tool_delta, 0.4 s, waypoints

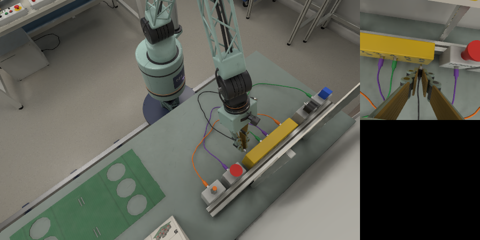R 196 878 335, 20 95 -26, -79 0 -62, 12. Base. Camera 953, -7 88 47, 100 8 0

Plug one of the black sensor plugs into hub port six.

R509500503500500500488 B500500500
